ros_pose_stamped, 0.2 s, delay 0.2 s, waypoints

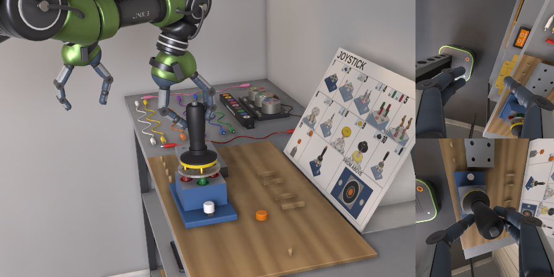R 597 134 209, 30 1 -95, 95 6 30, 32, tips 0 -25 145, 12 23 146, -12 26 147. L 384 371 201, -7 -2 -100, 98 17 -7, 68, tips 0 43 145, 12 -42 146, -12 -42 147. Base. Camera 388 -939 601, 20 91 -37, 97 -24 -6
right_pose: {position: {x: 0.5969, y: 0.1342, z: 0.2090}, orientation: {x: 0.677, y: 0.720, z: 0.108, w: 0.105}}
right_gripper: {position: 0.0320}
right_thumb: {thumb_x: 0.0000, thumb_y: -0.0246, thumb_z: 0.1446}
right_index: {index_x: 0.0115, index_y: 0.0230, index_z: 0.1461}
right_middle: {middle_x: -0.0115, middle_y: 0.0259, middle_z: 0.1470}
left_pose: {position: {x: 0.3844, y: 0.3706, z: 0.2007}, orientation: {x: -0.643, y: -0.765, z: 0.028, w: 0.021}}
left_gripper: {position: 0.0678}
left_thumb: {thumb_x: 0.0000, thumb_y: 0.0431, thumb_z: 0.1451}
left_index: {index_x: 0.0115, index_y: -0.0420, index_z: 0.1465}
left_middle: {middle_x: -0.0115, middle_y: -0.0416, middle_z: 0.1465}
base: {forward: 0.0000, left: 0.0000, turn_left: 0.000}

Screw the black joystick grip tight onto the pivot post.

right_pose: {position: {x: 0.5970, y: 0.1321, z: 0.2089}, orientation: {x: 0.684, y: 0.713, z: 0.109, w: 0.106}}
right_gripper: {position: 0.0338}
right_thumb: {thumb_x: 0.0000, thumb_y: -0.0268, thumb_z: 0.1445}
right_index: {index_x: 0.0115, index_y: 0.0249, index_z: 0.1461}
right_middle: {middle_x: -0.0115, middle_y: 0.0271, middle_z: 0.1470}
left_pose: {position: {x: 0.3837, y: 0.3702, z: 0.2013}, orientation: {x: -0.643, y: -0.765, z: 0.027, w: 0.021}}
left_gripper: {position: 0.0692}
left_thumb: {thumb_x: 0.0000, thumb_y: 0.0436, thumb_z: 0.1451}
left_index: {index_x: 0.0115, index_y: -0.0423, index_z: 0.1465}
left_middle: {middle_x: -0.0115, middle_y: -0.0424, middle_z: 0.1465}
base: {forward: 0.0003, left: -0.0001, turn_left: 0.000}
